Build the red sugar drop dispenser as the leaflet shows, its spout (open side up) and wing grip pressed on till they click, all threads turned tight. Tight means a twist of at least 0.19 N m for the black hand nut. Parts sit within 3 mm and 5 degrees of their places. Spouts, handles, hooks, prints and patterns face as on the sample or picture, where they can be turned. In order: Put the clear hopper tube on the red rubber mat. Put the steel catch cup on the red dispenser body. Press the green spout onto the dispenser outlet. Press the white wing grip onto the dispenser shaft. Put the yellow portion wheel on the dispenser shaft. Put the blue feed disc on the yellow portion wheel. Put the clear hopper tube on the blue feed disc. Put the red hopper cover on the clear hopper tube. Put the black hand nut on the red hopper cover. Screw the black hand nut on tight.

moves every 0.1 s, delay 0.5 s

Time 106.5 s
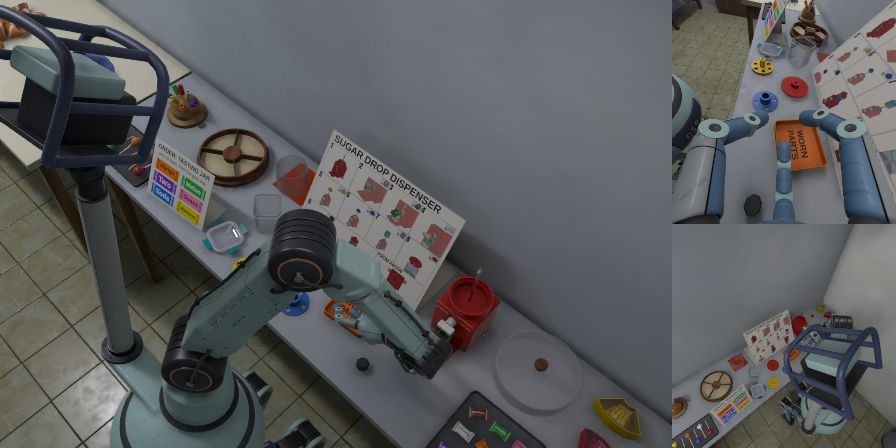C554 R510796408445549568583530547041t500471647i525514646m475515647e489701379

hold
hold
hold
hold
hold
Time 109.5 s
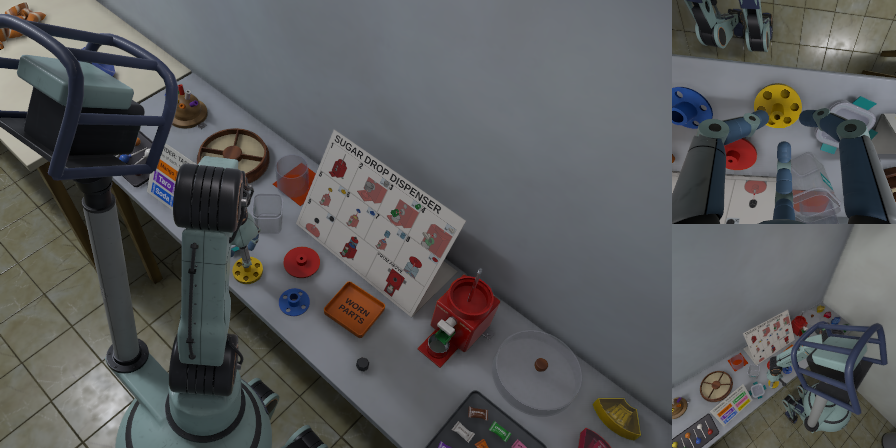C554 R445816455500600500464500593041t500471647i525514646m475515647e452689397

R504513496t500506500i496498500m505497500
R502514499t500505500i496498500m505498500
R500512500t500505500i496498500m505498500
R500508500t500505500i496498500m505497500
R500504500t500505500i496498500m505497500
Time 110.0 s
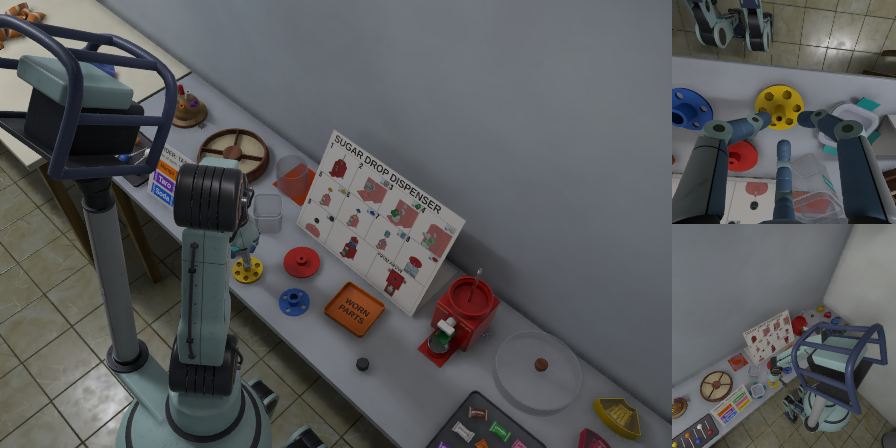C554 R446818454500600500464500593034t500476647i522513646m478512647e452689397

Rt500506500i496497500m505497500
Rt500506500i496497500m505497500
Rt500501499i499499499m501499499
Rt500504497i494497497m506496496
Rt500508495i489494494m511493493
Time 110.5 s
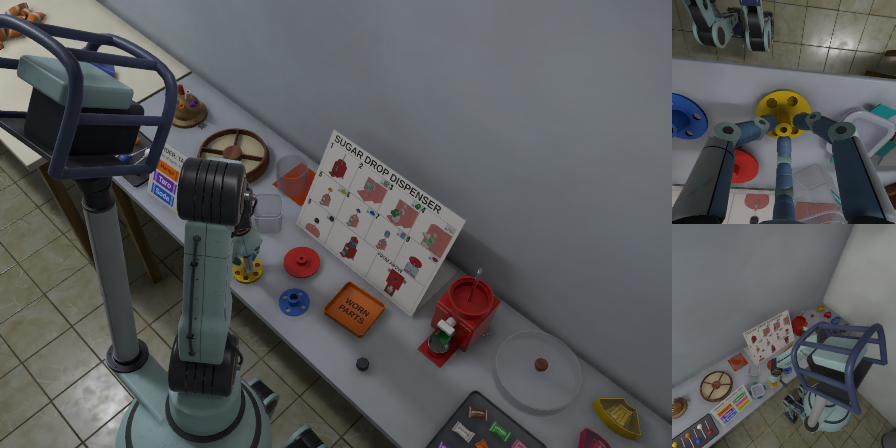C554 R447823453500600500464500593020t500483647i517510647m485509647e452691401

Rt500512494i486492492m514492491
Rt500511495m514493493
R500498500m513493493
R500487500t500510495
R501473499500501499500
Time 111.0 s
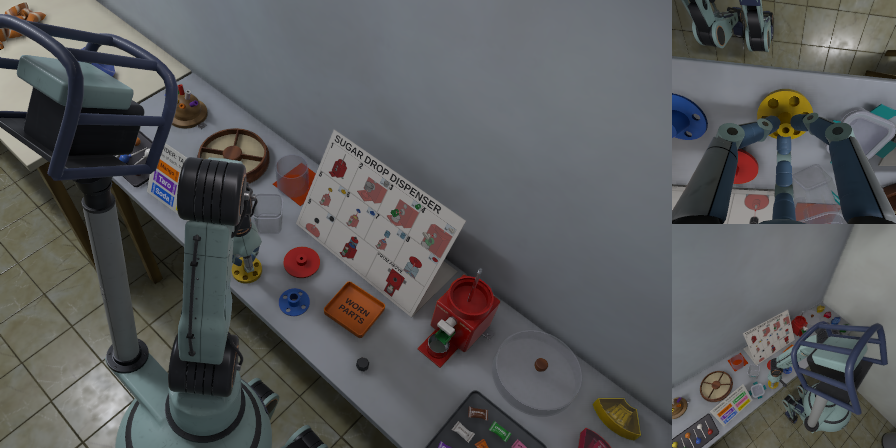C554 R447824453500600500464500593014t500486647i515509647m487507647e452691402

R510459496500505500500
R520450492500509501500
R531450488499512501500
R539455485499514501500
R546461483498514501500
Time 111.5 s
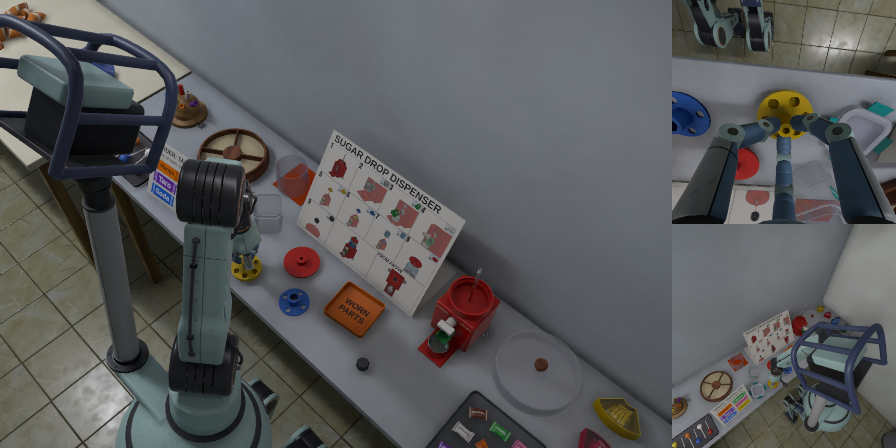C554 R447820453500600500464500593012t500488646i514508646m488507646e452691400

R550465482498514500500
R553470481498515499500
R554473479498515499500
R554475478498514499500
R556476478498514499500
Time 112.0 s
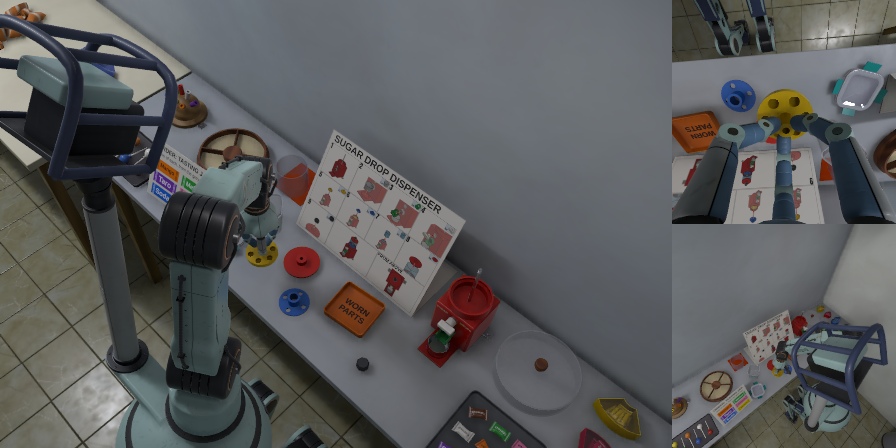C554 R461795447498600500483500599012t500488646i514509646m488507646e451685378

R556478478498514499500i486492492m513494493
R557479478498514499500
R556479478498514499500
R556480477499513499500
R557480476499513499500
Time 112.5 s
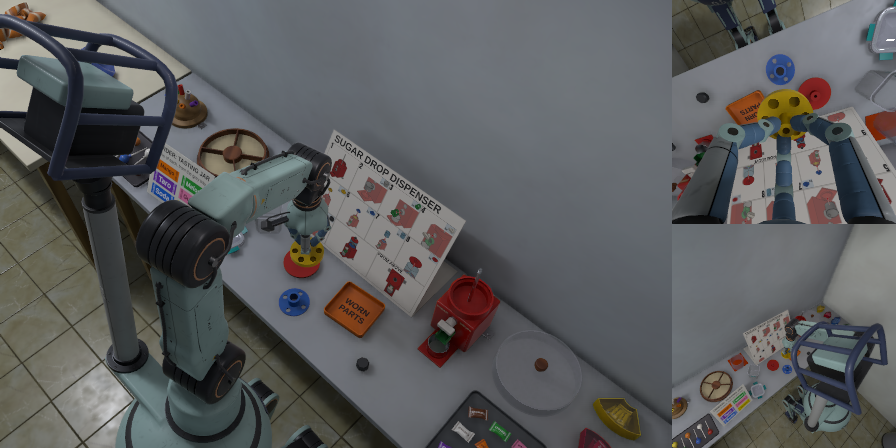C554 R489779437497600498510502600012t500488646i514509646m488507646e446684371

R557481476499513499500
R557482476499513499500
R557483476500514499500
R557485476500514499500
R558486476500513498500
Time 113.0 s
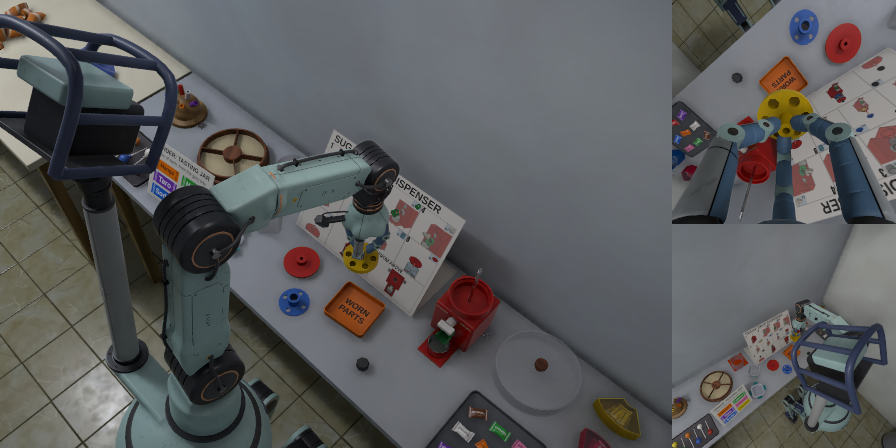C554 R519767425497600498534503594012t500488646i514509646m488507646e450685378

R559488477501513498500
R558492478501513498500
R556498481501512498500
R551503486501511498500
R539506491501509499500
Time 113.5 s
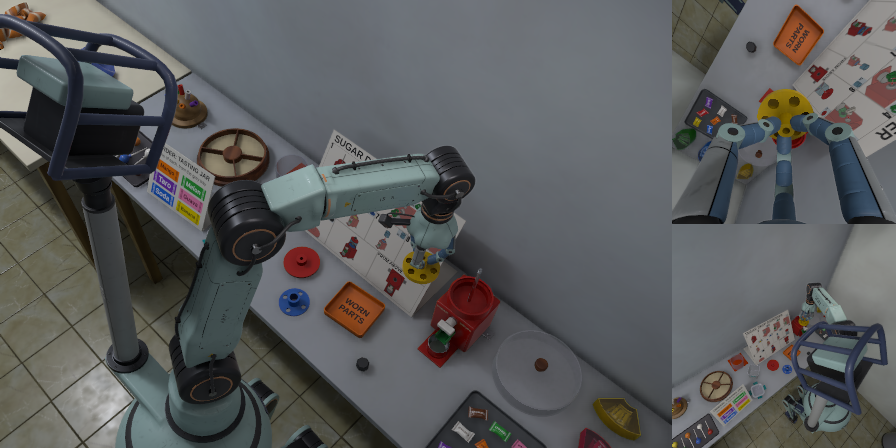C554 R549758412496600499557503582012t500488646i514509646m488507646e467690385

R525506495500506499500
R512503498
Ri486491492m513495493
hold
hold
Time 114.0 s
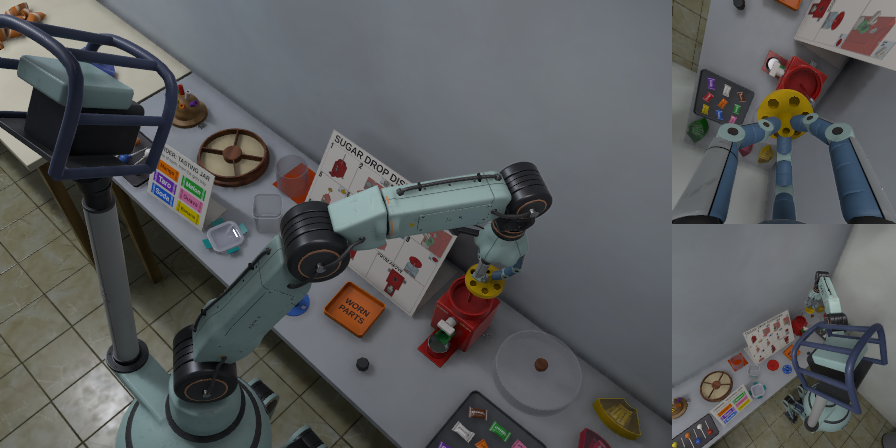C554 R579755403498600501574500568012t500488646i514509646m488507646e493703385

R495501512500501500500
R490502523
R487503529500501500500
R487504528500502500500
R492506518t500508496i488493493m511495494
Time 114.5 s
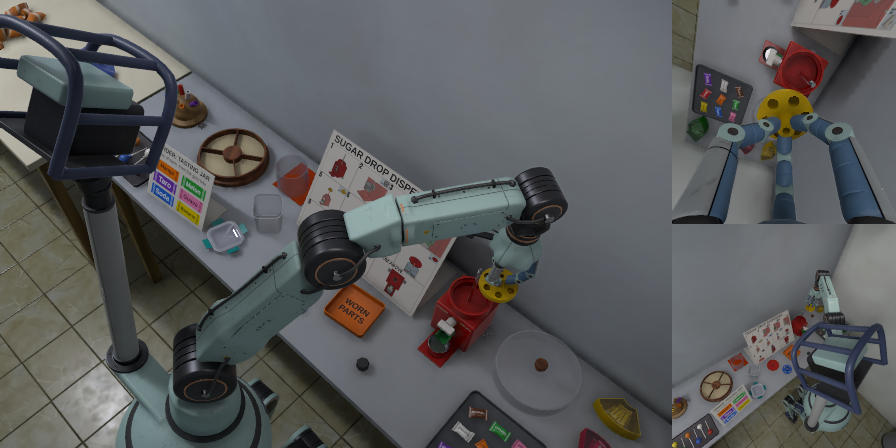C554 R583757402499600501576500565012t500488646i514508646m488507646e500708385

R497508507t500506497i490494495m509497496
R499508501
R500507500i489494494
hold
R500501500
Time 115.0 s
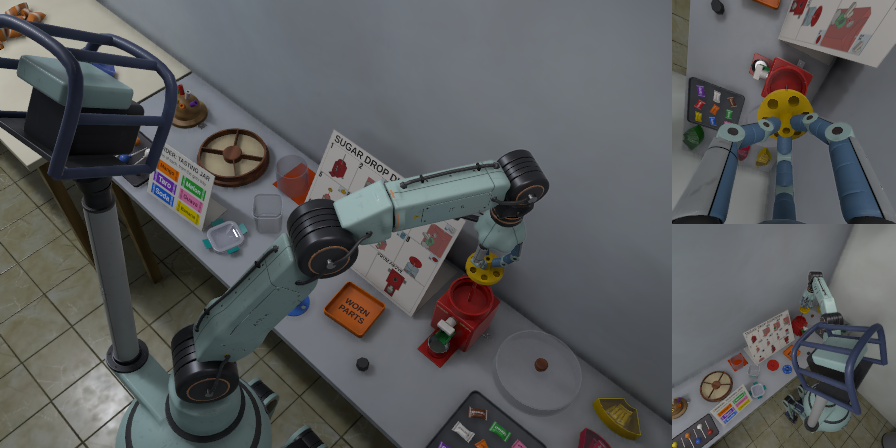C554 R578758414499600501578500563012t500488646i515508646m488507646e496706389

hold
hold
R500507500i490495495m508496496
R500516500t501505498i491496496m506497497
R500527500t501504498
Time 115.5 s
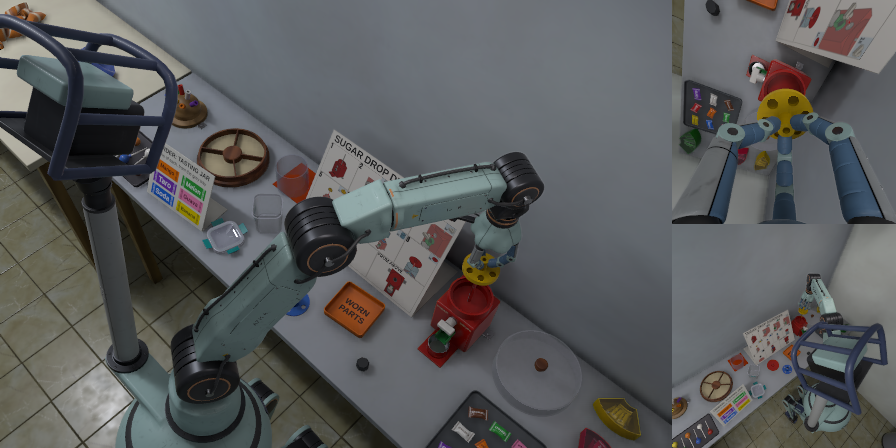C554 R578762415499600501578500563013t500487646i515508646m488508646e495706390

R500535500i492497497m505498498
R500540500i492496496
R501541500501500499500
R500536499507501492500t501504498m506497497
R498528499514502484500t501505498i491496496m507497497
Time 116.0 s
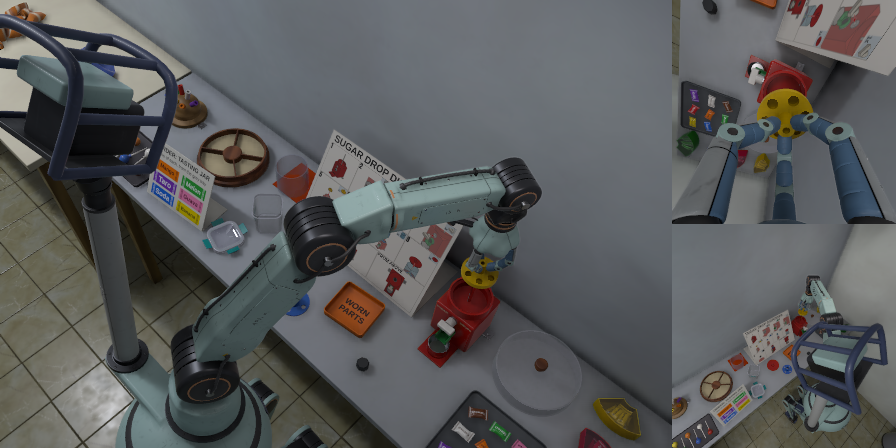C554 R577766415499600501578500563013t500487646i515509646m488508646e495705390

R496521498517503479500t501506498m506498498
R497517498516503478500t501505498
R499513498512502483500i492495496m507498497
R500509498507501490500
R501505499503501495500
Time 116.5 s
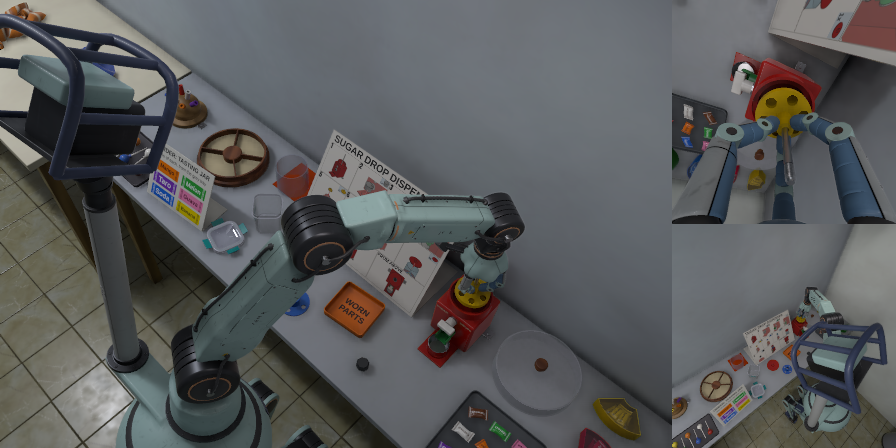C554 R578787415507599508578490562014t500486646i515508646m488507646e494704389

hold
hold
Rt500502499i493495496m505498497
R501499501t500501500i498498499m502499499
R501497501t500499500i501501500m499501500
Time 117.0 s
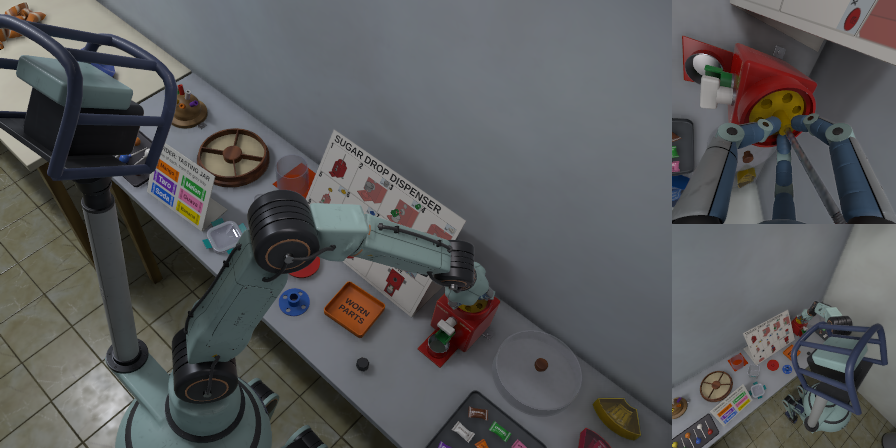C554 R577794414534590528572456553014t500487646i515510647m487508647e481695385

R501494500t500497500i503502500m497502500
R499484499t500495500i505503500m495503500
R495473496t500482500i514507500m485508500
R488462491t500481500m485508500
R481457488500501501500t500486500
R470468491497508506500
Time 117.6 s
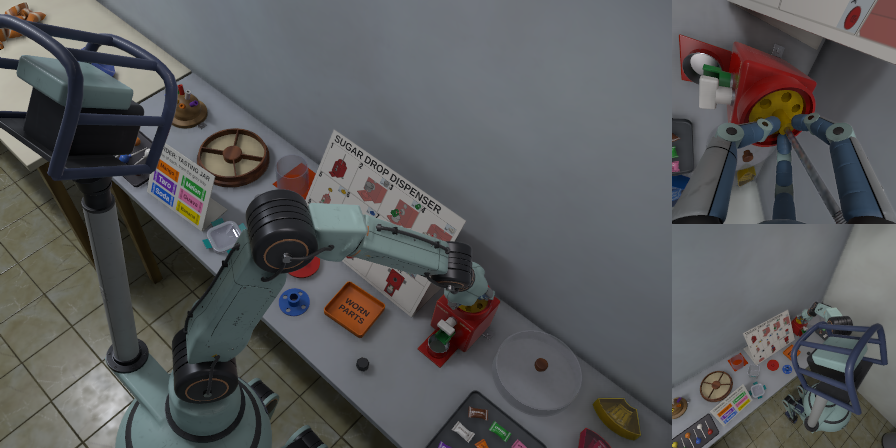C554 R577793414535589528572455553015t500486646i516510647m487508647e480695384

R459487498493517511500
R451505506491521513500
R446516511491521513500
R445521514491520512500
R445524515491519512500
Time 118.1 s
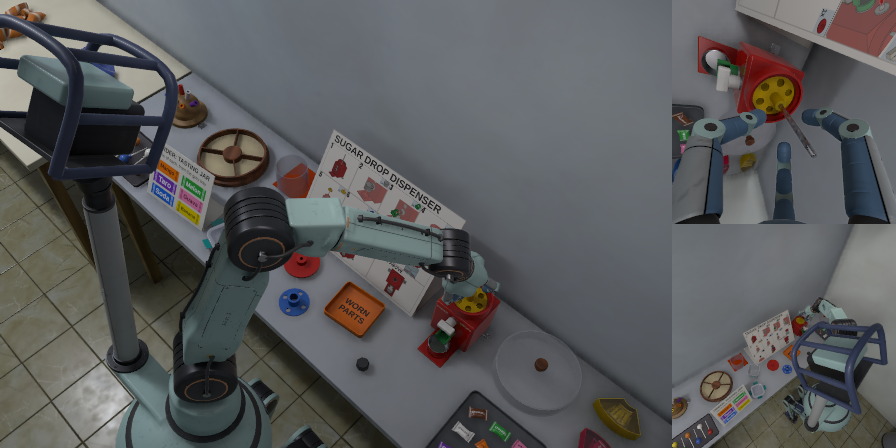C554 R572778411535589528572455552049t500467646i528517647m473516647e470690382

R446524516491518511500
R446525516491518511500
R446525516491519510500
R446526516491519510500
R446526516490518509500
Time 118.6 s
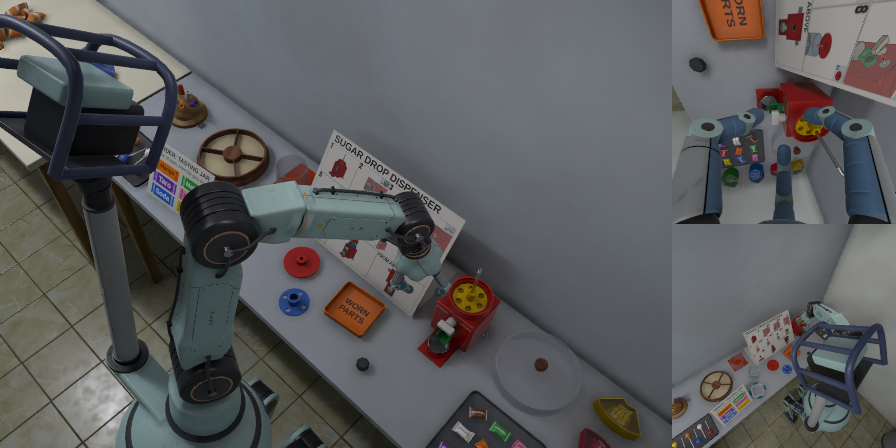C554 R546780413522598504594478528052t500466646i530517647m470517647e457686381

R447526516490519509500
R446527516490520508500
R446529516488521508500
R451532515487522508500
R458534513487522507500
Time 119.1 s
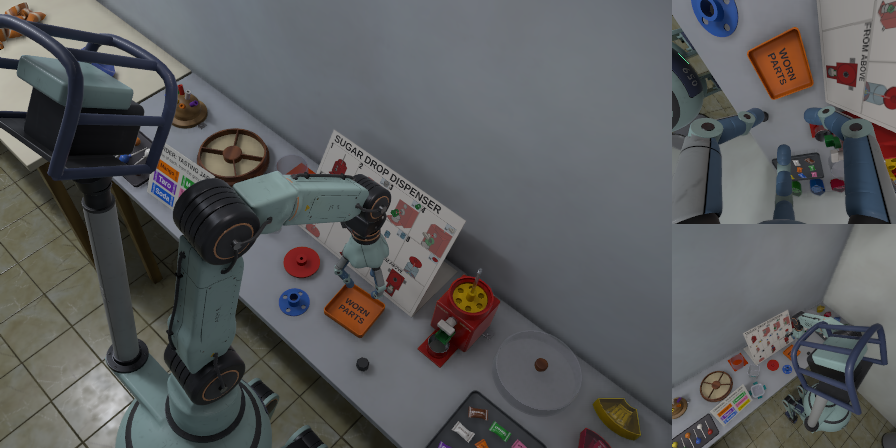C554 R516793420502598483600497496052t500466646i530517647m470517647e457687384

R474533508491515505500
R489529503496507503500
R497517501
R500506500
R500501500
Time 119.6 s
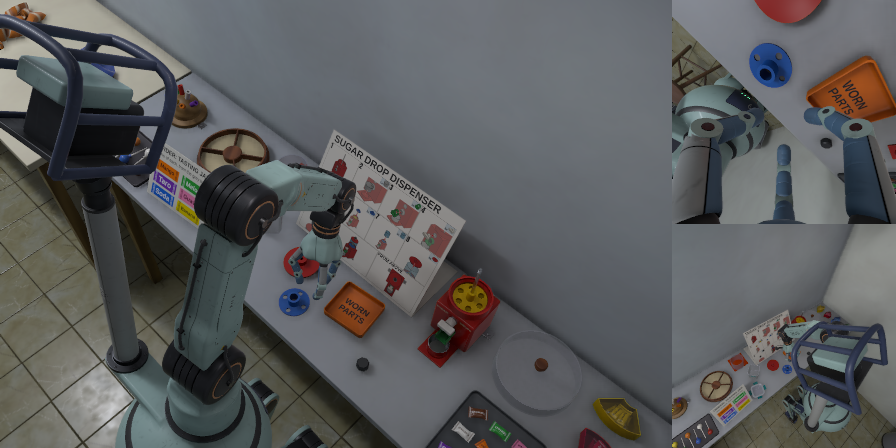C554 R487807427480591465591504459052t500466646i530517647m470517647e464692396

hold
Rt500494501i498499501m502499501
hold
hold
Rt500496500i498499501m502499501
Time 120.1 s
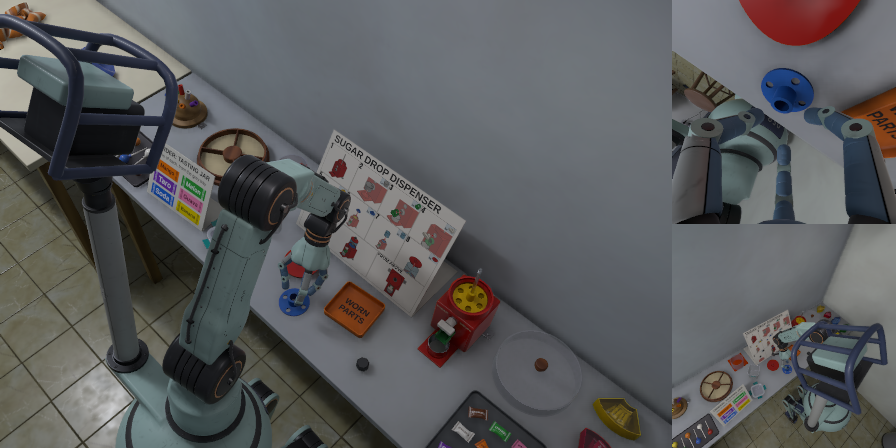C554 R480818429471587460584504446052t500466646i530517647m470517647e469698406

Rt500496500
hold
Rt500496500i498499501m502499501
hold
Rt500497499
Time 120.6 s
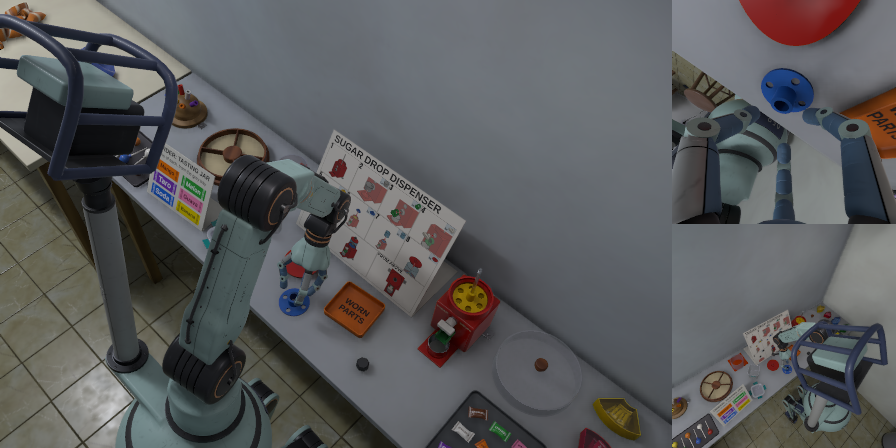C554 R480819429471587461584504446054t500460647i528516648m472516648e469698406

Ri498499500m502499500
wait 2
R503504498i488493499m512493499
R505508496499500500500
R504511497i488493499m512493499
R502513499i489494497m511494497
R500513500i492495498
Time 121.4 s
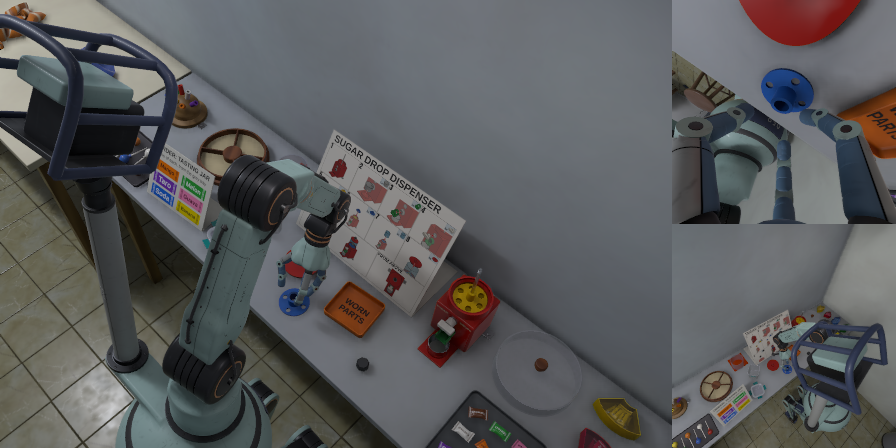C554 R480819429471587461584504446053t500453646i525515649m475514649e469698406

R500512500
R499510501
R499507501m501499500
hold
R500501500
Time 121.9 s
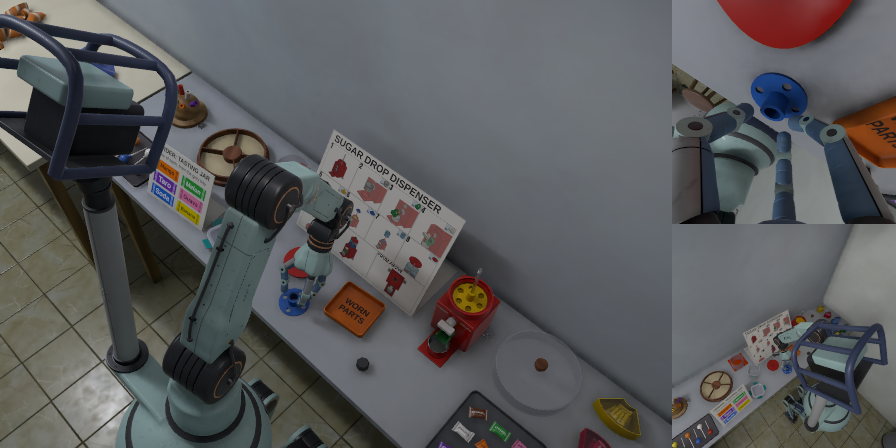C554 R482824428470587460584504446031t500453646i511506648m490506648e472700409

hold
hold
Rt500510500i496498497m504498497
Rt500516500
hold
Rt500514500
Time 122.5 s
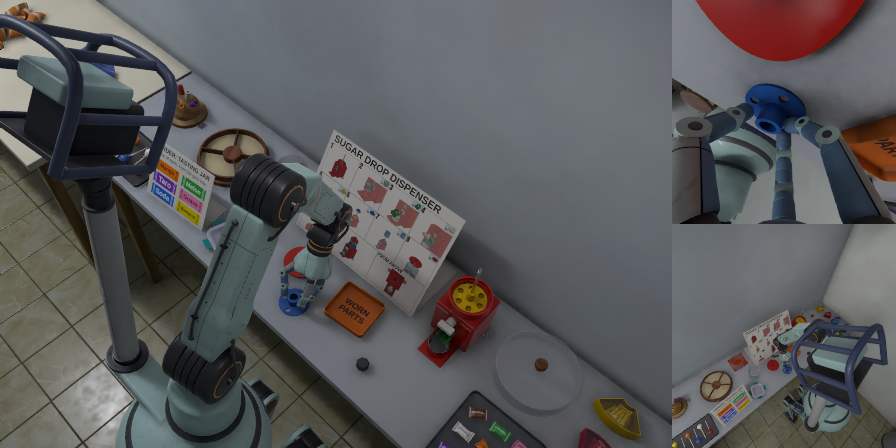C554 R481828429471587460584504446026t500454646i507504647m493504647e473702411

Rt500519498i496496497m504496497
Rt500523496i494494495m506493496
Rt500526493i492490493m507489494
Rt500527490i490485491m508484492
Rt500525489i488480488m509479489
Rt500522489i489477486m510477487
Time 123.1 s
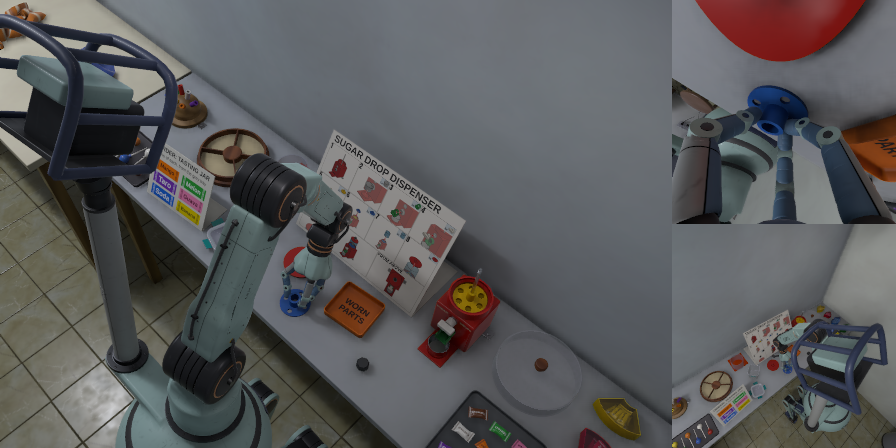C554 R481827429471587460584504446018t500464648i506505646m494505646e473702411

hold
hold
R497489501
R496475503500502500500
R502460502501508500500
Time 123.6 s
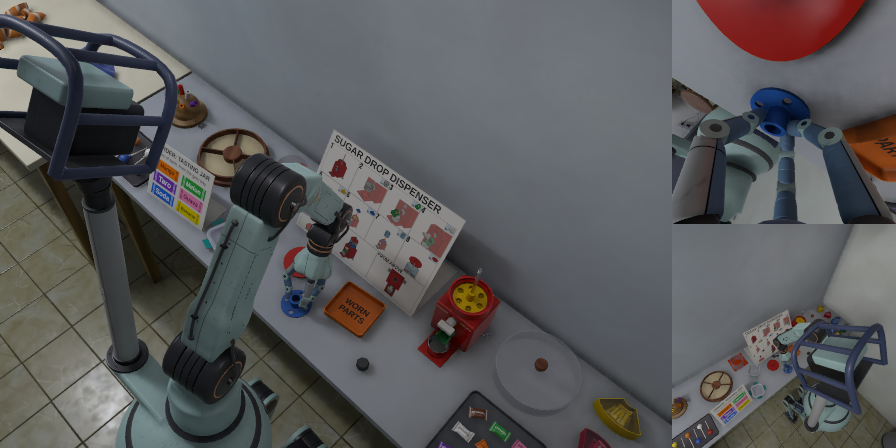C554 R481827429470587460584504446017t500468649i506507646m495507646e473702411

R510450500501514500500
R521448497501519500500
R530449495501522500500
R538455493500524499500
R544460492499525499500
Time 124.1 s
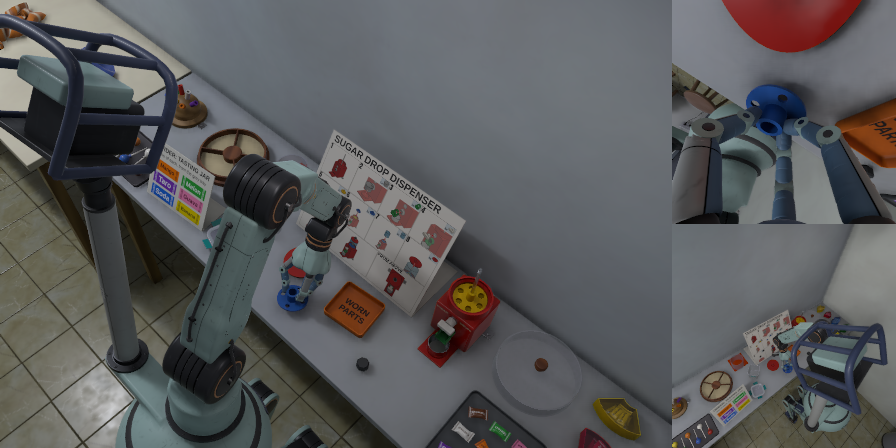C554 R480820429470587461583504444016t500463648i506503645m496503644e471700408

R549465491499525499500
R552468490500525499500
R552471489500524499500
R553473488500525499500
R554474488500525499500
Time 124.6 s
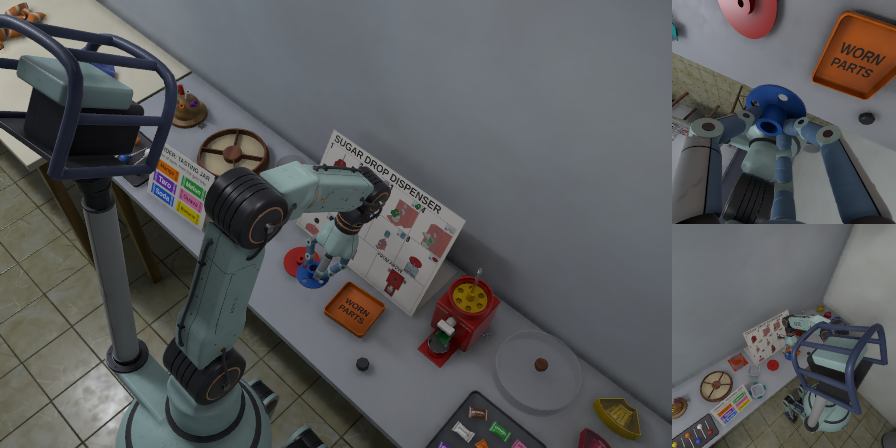C554 R495794428459588477555504417016t500463648i506503645m496503644e466692394

R554474488500525499500
R554475487500525499500
R553476487501525499500
R554476487501526498500
R554477486501526498500
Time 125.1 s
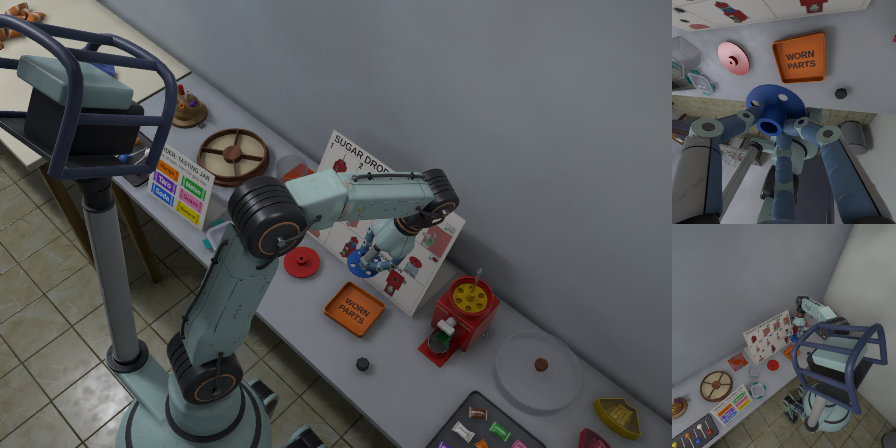C554 R522777423455589498512504401016t500463648i506503645m496502644e475694390

R554479486501528499500
R552482487501529500500
R544488489501529501500
R532497493501526502500
R517510497500516501500
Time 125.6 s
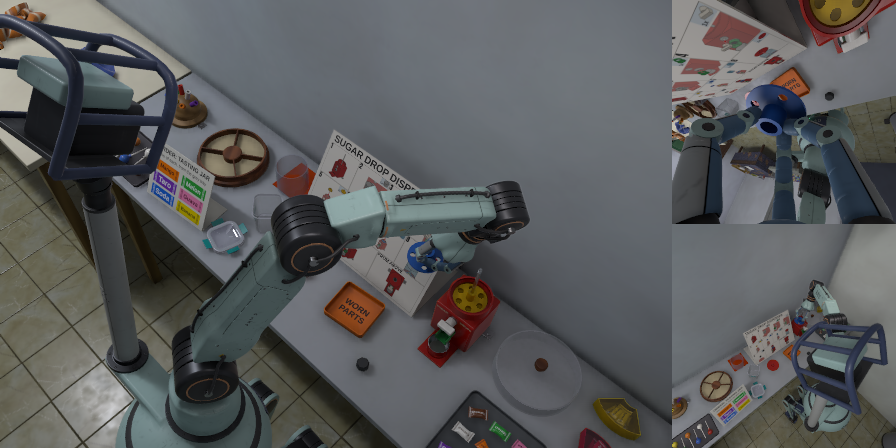C554 R552763417461590520465506406016t500463648i506503645m496502644e490701387

R506519499500506500500
R501515500
R500506500
hold
hold
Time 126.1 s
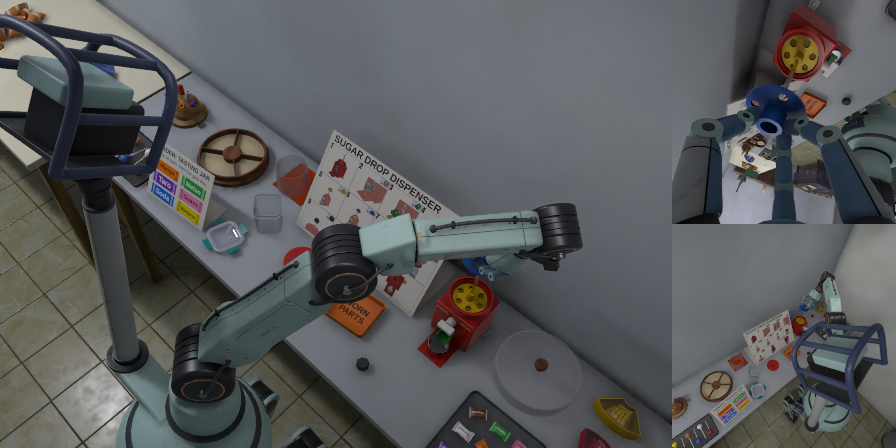C554 R575757412474589537425505434016t500463648i506503645m496502644e505712380

R498504500497501497500
R497510500495503494500
R497518500496503496500
R499526500
R501537500
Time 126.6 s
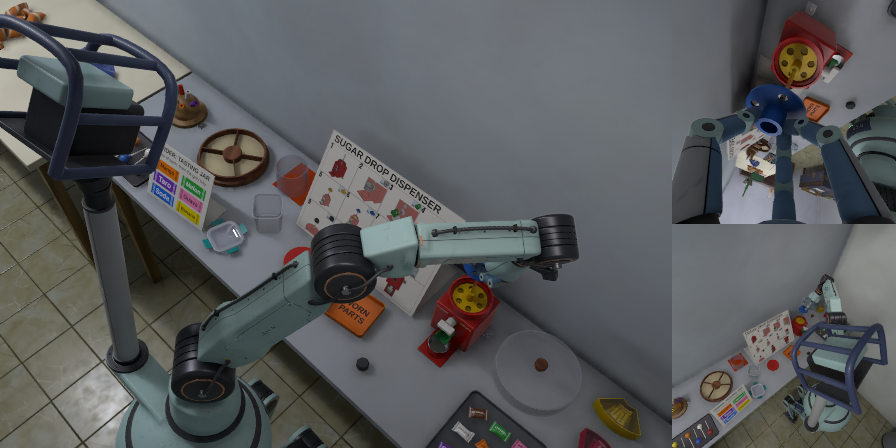C554 R575762412475589537423505436016t500463648i506503645m496502644e505711380

R500542500
R500538500
R500529500
R500515500
R500505500
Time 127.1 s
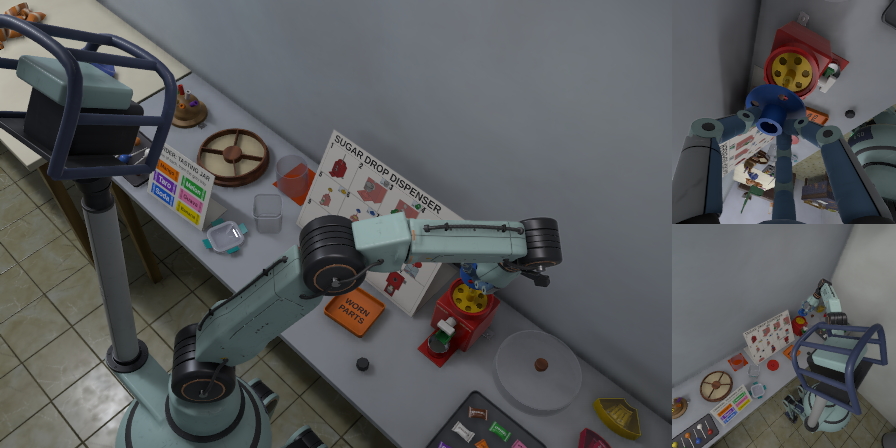C554 R574772412481592534422506438016t500463648i506503645m496502644e500708382

R500500500
hold
R500499500499500499500
R500500502495500498500
R499502505492500496500
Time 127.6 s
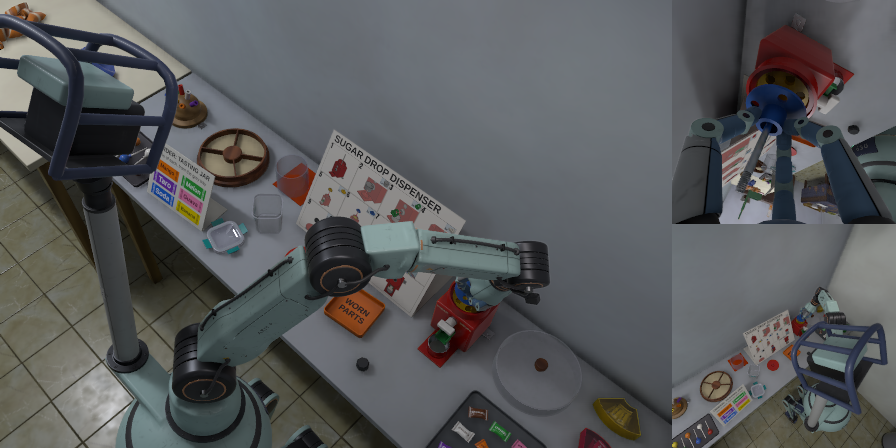C554 R574787412480592534422506438016t500463648i506503645m496502644e502710382

R499503505493500496500
R499504502496500498500
R501503499
R501503497501500501500
R501504497505500503500
R501504498507500504500
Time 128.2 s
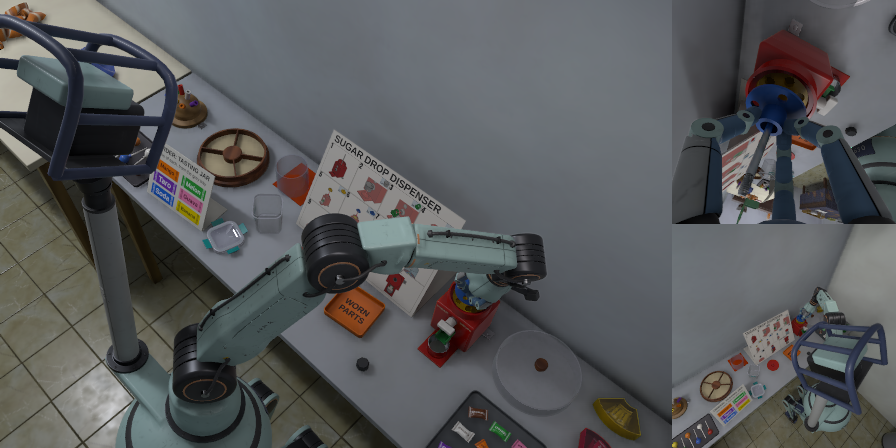C554 R574787413484595528422505438016t500463648i506503645m496502644e501709384

hold
hold
R500500500
hold
R500501500501500501500
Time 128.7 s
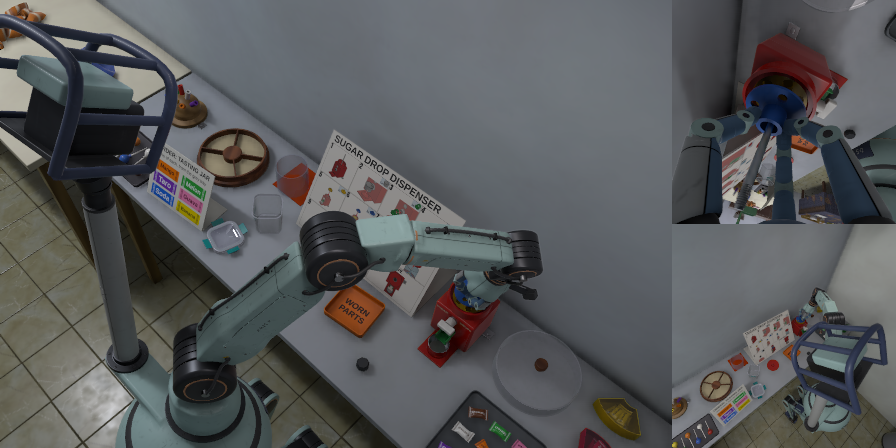C554 R574789412483595527422504438016t500463648i506503645m496502644e501709384

R500505500502500501500
R500508499503500502500
R500509499
R501508499501500501500
R500508500
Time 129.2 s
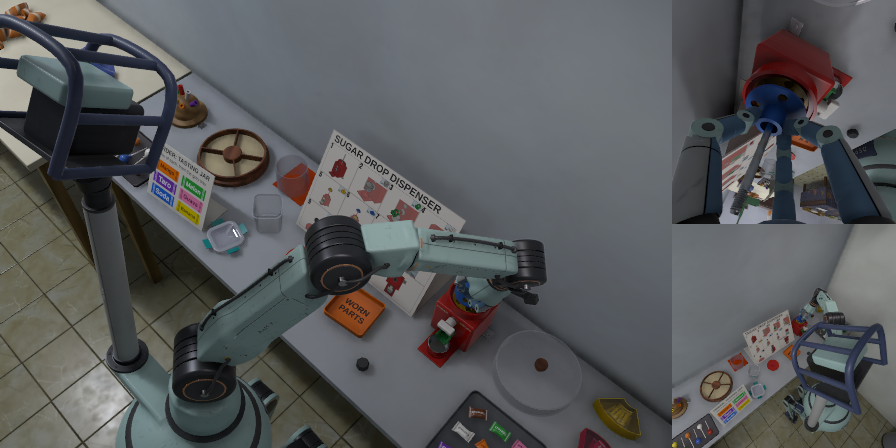C554 R574790412482593531422505438016t500463648i506503645m496502644e503710383

R500507500
R500505500
hold
hold
Rt500505499i499500500m501500500
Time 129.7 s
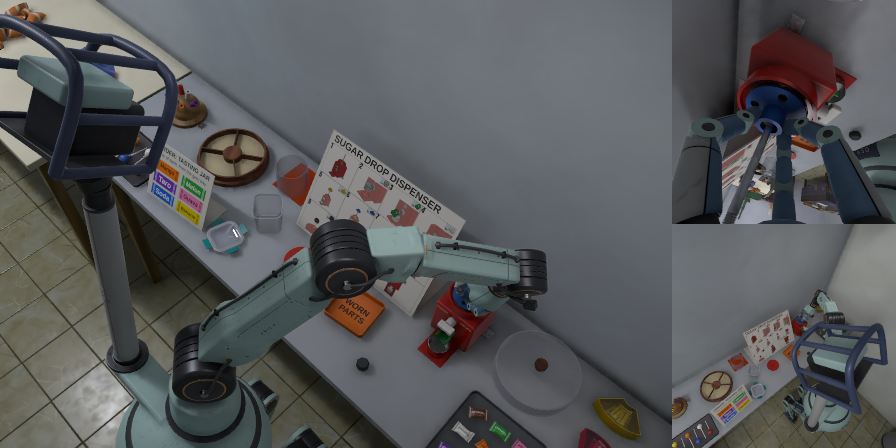C554 R574793412479592534422505438016t500463648i506503645m496502644e505712383

hold
Rt500505499
hold
Ri499498499m501497499
R500501500t500504499
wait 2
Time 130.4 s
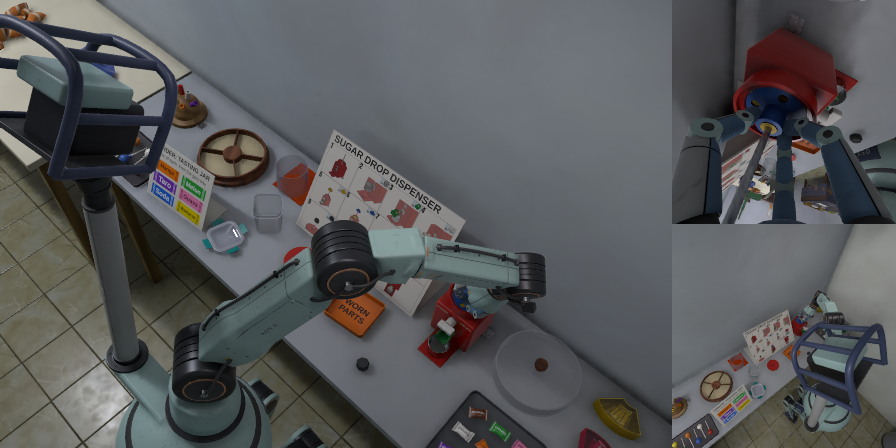C554 R574795412479592534422505438017t500462648i506504645m495504645e505712383

Rt500502500i500499500m500499500
R500499500t500501500i501500500m499500500
Rt500498500i504501500m496501500
R500497500t500496500i506502500m494502500
R499494500t500490499i518509500m483508500
R500489499t500481499i531517502m468517501
R502478495t500472499i538522502m461522502
R504466490t500472499i536521501m463521501
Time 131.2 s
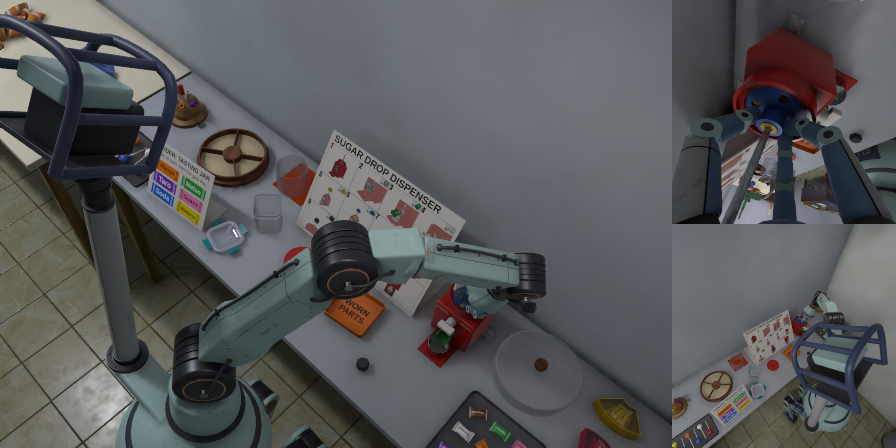C554 R574795412479592534422505438019t500462648i506504645m495505645e505712383

R506458488500498499500t500483499
R505456492499495498500t500497499
R490470510498486497500t500506500
R473484529497477495500t500508500
R461493540496475495500
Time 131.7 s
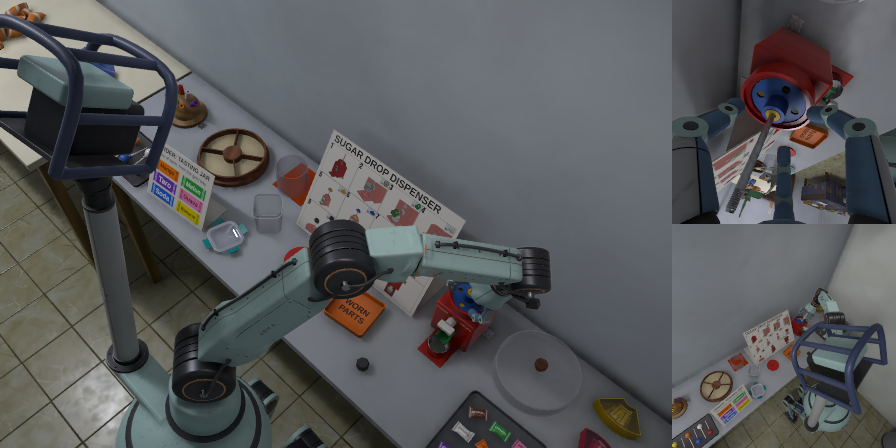C554 R575788410479592534422505438085t500437648i539522648m461522648e504711382

R456495543496478496500
R454497543497480497500
R453498544498481497500
R453499543499482498500
R454499542499483498500
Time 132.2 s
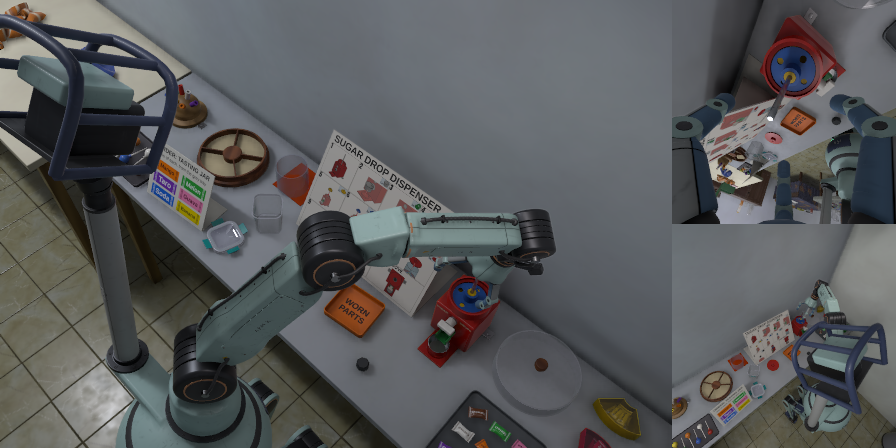C554 R569772415478594525440507420115t500433647i556532647m444532647e499707384

R454499543499483497500
R453499542499483497500
R452500542500483498500
R452501542500484498500
R453501541500484497500
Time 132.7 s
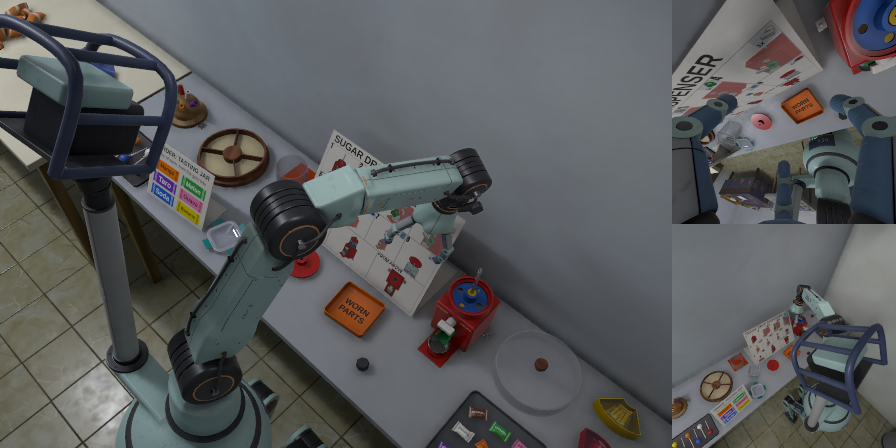C554 R543771438477596512473506404114t500434647i556532647m444532647e483698392

R453502541500483497500
R453502541501483497500
R453503541501484497500
R453504541501484497500
R454505542502483496500
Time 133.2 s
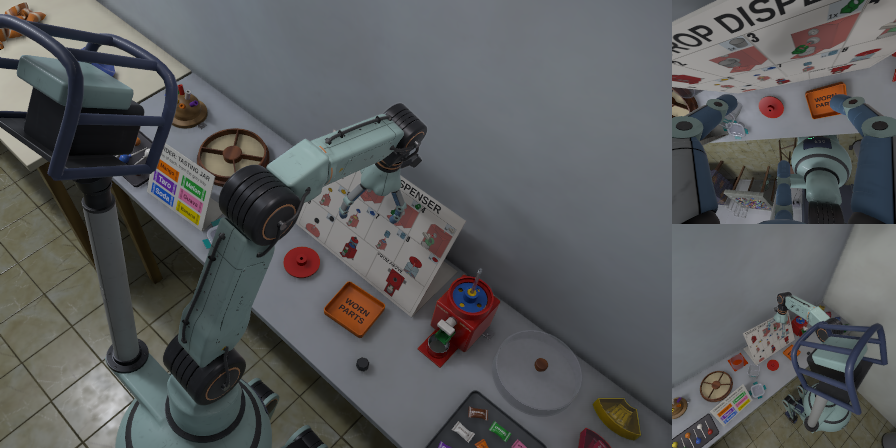C554 R518771461480598503505505400114t500434647i556532647m444532647e471695397

R454507543502482496500
R456510543502482496500
R460515545502481496500
R465520547503481496500
R477528548503481496500
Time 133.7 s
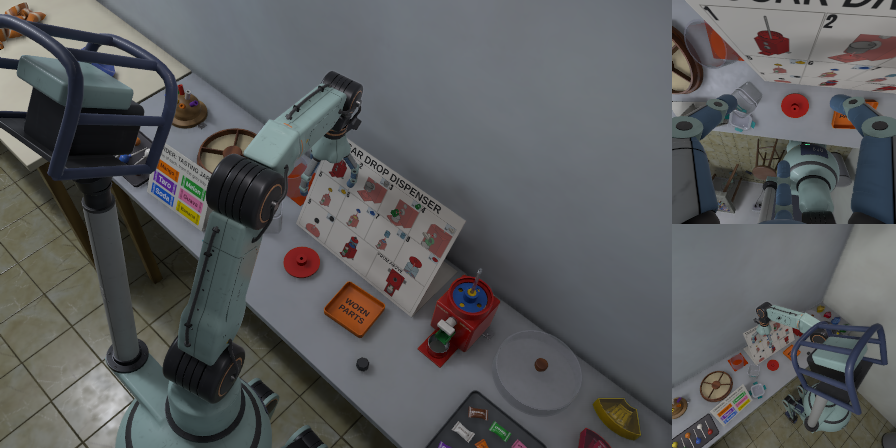C554 R492773483487599498536503407114t500434647i556532647m444532647e465696405

R491536546503480497500
R505544540502481497500
R512548533501483498500
R510542519501489499500
R506533507501495499500
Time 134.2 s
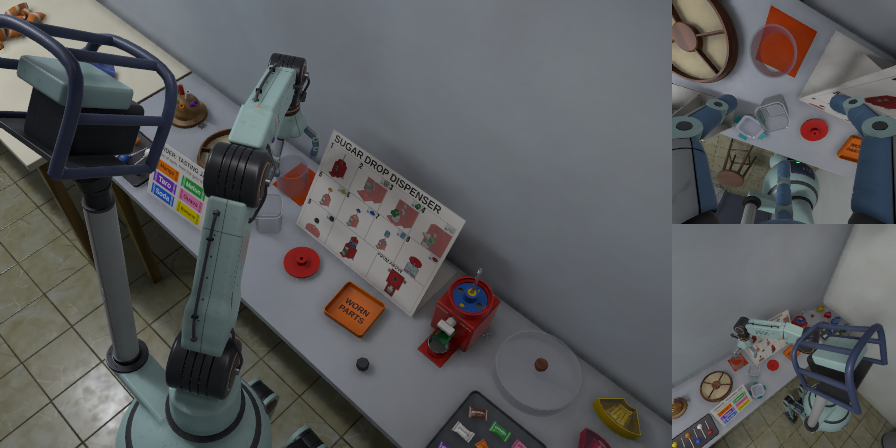C554 R471780507496600499567502425114t500434647i556532647m444532647e459704421

R503518501
hold
R501501499
hold
hold
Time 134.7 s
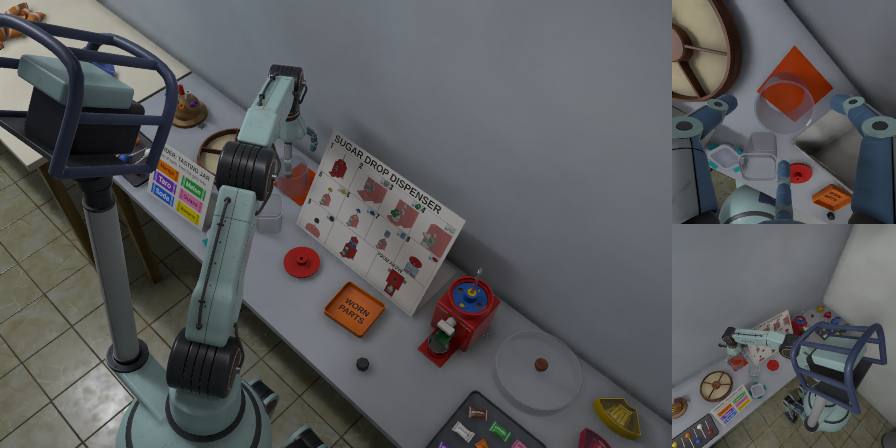C554 R473803524500600499585500447114t500434647i556532647m444532647e459722440

R500506501t500504500i496498500m504498500
R499513502
R499518502t500504500i496498500
R499517501t500503500i496498500m504498500
R500513500i496498500m504498500
